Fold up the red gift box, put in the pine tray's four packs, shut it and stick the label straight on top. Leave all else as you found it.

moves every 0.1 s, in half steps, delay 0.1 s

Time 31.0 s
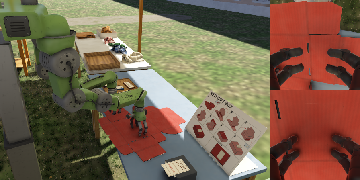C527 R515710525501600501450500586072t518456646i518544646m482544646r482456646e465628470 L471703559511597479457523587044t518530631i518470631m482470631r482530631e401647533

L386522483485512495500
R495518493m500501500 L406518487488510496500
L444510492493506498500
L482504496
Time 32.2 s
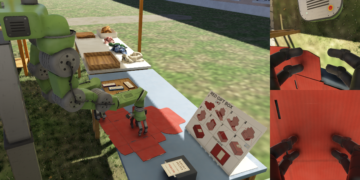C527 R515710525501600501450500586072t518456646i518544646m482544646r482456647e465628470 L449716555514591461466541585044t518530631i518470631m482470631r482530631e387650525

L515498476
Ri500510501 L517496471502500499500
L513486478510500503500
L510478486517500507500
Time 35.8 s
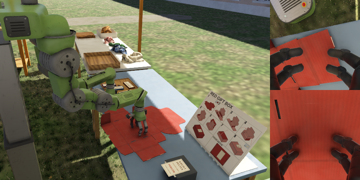C527 R515710525501600501450500586073t518456646i518545646m482544646r482455646e464628470 L463706583501598479495521598045t518530631i518470631m482470631r482531631e407644542

Rr500496500 L473510544500522500500
Rr500497501
L497500499503502501500
hold
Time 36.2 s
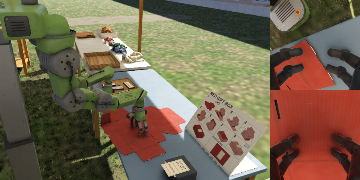C527 R515710525500600501450500586073t518456646i518545646m482544646r482454646e464628470 L458708591498598479508521597045t518530631i518470631m482470631r482531631e408643548

Rr500498501 L501502497
Ri500506501 L506518492
Ri500505501 L508534487502500499500
L506532487
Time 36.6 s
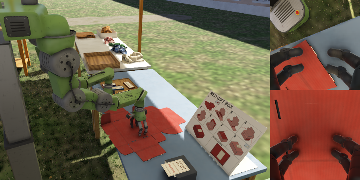C527 R515710525501600501450500586073t518456646i518545646m482544646r482455646e464628470 L459711590497598479509521597045t518530631i518470631m482470631r482531631e408643547

Rr500498501 L504522492
L507510489
L507506485
Rr500499501 L505506485
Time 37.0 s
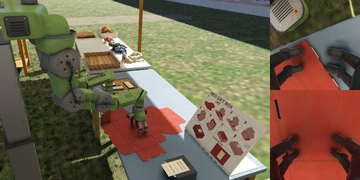C527 R515710525501600501450500586073t518456646i518545646m482544646r482455647e465628470 L460714588498598481509519598044t518530630i518470631m482470631r482530630e408644546

Ri500504502 L505506490
L503504490
L503502490
L504502492
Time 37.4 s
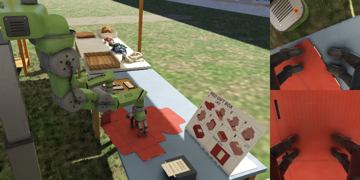C527 R515710525500600501450500586072t518456646i518544647m482544646r482454647e465628470 L460714587498598481508519598044t518530631i518470631m482470631r482533630e408644545

Ri500505501r500501500 L504500492r500497501
L504492494r500496501
L504484494r500495501
L507470491r500493500e501502497
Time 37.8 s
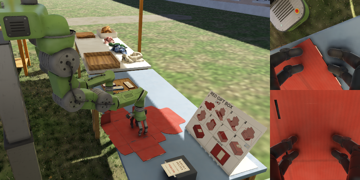C527 R515710525500600501450499586073t518456646i518545647m482544646r482454647e465628470 L460713587498598481508520598045t518531631i518470631m482470631r482535632e408644545

L508460487r500492499e501502496
Ri500504500r500502501 L515450478r500490498e502500493
L520448467r500489497e503496490
L523452458r500494498e504496488
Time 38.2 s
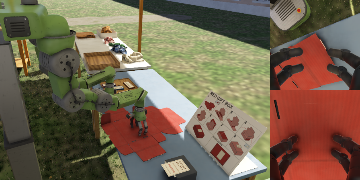C527 R515710525500600501450499586074t518456646i518546647m482544646r482454646e465628470 L462704584498598481508520598045t518530631i518470631m482470631r482530632e407644544

Rr500502501 L521458463r500501500
Ri500501501 L498486501r500504500
L474518545
Ri500500501r500501501 L466562561
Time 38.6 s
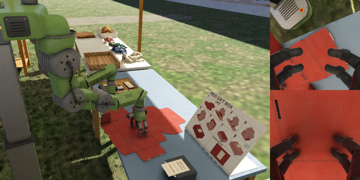C527 R515710525501600501450500586075t518456646i518547646m482544646r482456647e465628470 L464699581498598480509520598045t518531631i518470631m482470631r482529631e408644542

Ri500499501 L471590551
Ri500499501 L482566528
Ri500499501 L494524508
Ri500499501
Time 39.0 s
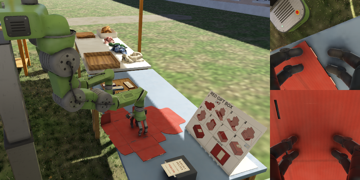C527 R515710525501600500450500586074t518456646i518546646m482544646r482454647e464628470 L459712590498598479509521597045t518531631i518470631m482470631r482530631e408644547

Ri500499501r500503501 L501500496
Ri500498501
hold
Rr500504500 L501502497
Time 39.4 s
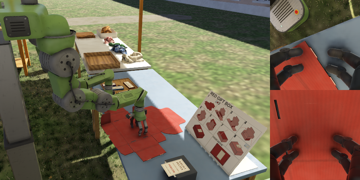C527 R515710525501600501450500586074t518456646i518546647m482544646r482455647e464628470 L459712590498598480509520598045t518531631i518470631m482470631r482530631e408644547

Ri500497501 L503504497
L504508494
L504512494
Rr500505501 L506512492
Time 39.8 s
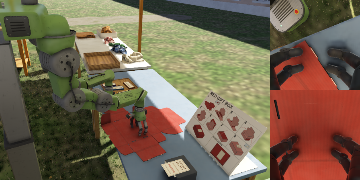C527 R515710525500600501450499586074t518456646i518546646m482544646r482454646e465628470 L459714589498598480509520598045t518531631i518470631m482470631r482530631e408644547

Ri500496501 L507508485497500499500
L507506483
L505506485
Ri500495501r500506501 Lr500500501
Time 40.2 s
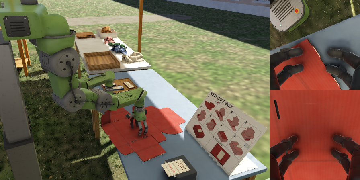C527 R515710525501600501450500586074t518456646i518546647m482544646r482454647e465628470 L460714588498598480508520598044t518530630i518470631m482470631r482531630e408645546

L505504490
L505502490
Rr500507500 Lr500498502
Rr500508500 L506498492t501500500r500496501
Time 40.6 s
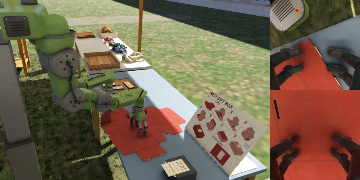C527 R515710525501600501450500586073t518456646i518545647m482544646r482454647e465628470 L461714587498598480508520598045t518531631i518470631m482470631r482533630e408645545

Ri500495501 L504490494
L506478492r500494500
L507466489r500493499
Rr500507501 L512456481t499500500r500491498
